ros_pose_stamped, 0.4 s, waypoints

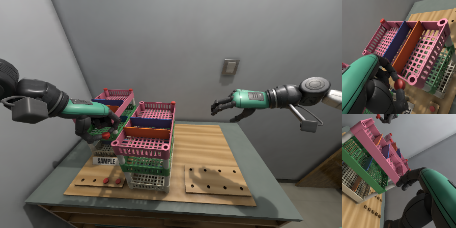R 433 -244 1196, 45 30 -84, 17 90 41, 70, tips 15 4 124, 23 89 125, 6 89 125, -10 41 66, -21 39 59. L 363 160 1195, 1 1 -100, -72 70 0, 7, tips 18 -32 106, 18 -64 107, 7 -45 63, -10 -43 56, -22 -42 50. Base. Camera 100 -9 1442, 83 -9 -56, -10 -99 0
right_pose: {position: {x: 0.4331, y: -0.2444, z: 1.1964}, orientation: {x: 0.131, y: 0.951, z: 0.186, w: 0.209}}
right_gripper: {position: 0.0699}
right_thumb: {thumb_x: 0.0150, thumb_y: 0.0042, thumb_z: 0.1241}
right_index: {index_x: 0.0233, index_y: 0.0889, index_z: 0.1253}
right_middle: {middle_x: 0.0065, middle_y: 0.0892, middle_z: 0.1254}
right_ring: {ring_x: -0.0101, ring_y: 0.0405, ring_z: 0.0656}
right_little: {little_x: -0.0213, little_y: 0.0389, little_z: 0.0591}
left_pose: {position: {x: 0.3635, y: 0.1601, z: 1.1954}, orientation: {x: -0.389, y: 0.921, z: 0.001, w: 0.004}}
left_gripper: {position: 0.0072}
left_thumb: {thumb_x: 0.0176, thumb_y: -0.0321, thumb_z: 0.1062}
left_index: {index_x: 0.0178, index_y: -0.0639, index_z: 0.1069}
left_middle: {middle_x: 0.0067, middle_y: -0.0448, middle_z: 0.0629}
left_ring: {ring_x: -0.0098, ring_y: -0.0433, ring_z: 0.0556}
left_little: {little_x: -0.0220, little_y: -0.0419, little_z: 0.0504}
base: {forward: 0.0000, left: 0.0000, turn_left: 0.000}

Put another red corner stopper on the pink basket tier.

right_pose: {position: {x: 0.4333, y: -0.2446, z: 1.1964}, orientation: {x: 0.131, y: 0.951, z: 0.186, w: 0.208}}
right_gripper: {position: 0.0701}
right_thumb: {thumb_x: 0.0151, thumb_y: 0.0041, thumb_z: 0.1241}
right_index: {index_x: 0.0232, index_y: 0.0891, index_z: 0.1252}
right_ring: {ring_x: -0.0102, ring_y: 0.0404, ring_z: 0.0658}
right_little: {little_x: -0.0210, little_y: 0.0390, little_z: 0.0592}
left_pose: {position: {x: 0.3380, y: 0.0342, z: 1.2090}, orientation: {x: -0.275, y: 0.961, z: 0.000, w: 0.001}}
left_gripper: {position: 0.0000}
left_thumb: {thumb_x: 0.0181, thumb_y: -0.0394, thumb_z: 0.1027}
left_index: {index_x: 0.0181, index_y: -0.0587, index_z: 0.1050}
left_middle: {middle_x: 0.0067, middle_y: -0.0443, middle_z: 0.0633}
left_ring: {ring_x: -0.0099, ring_y: -0.0435, ring_z: 0.0555}
left_little: {little_x: -0.0217, little_y: -0.0419, little_z: 0.0504}
base: {forward: 0.0000, left: -0.0001, turn_left: 0.000}
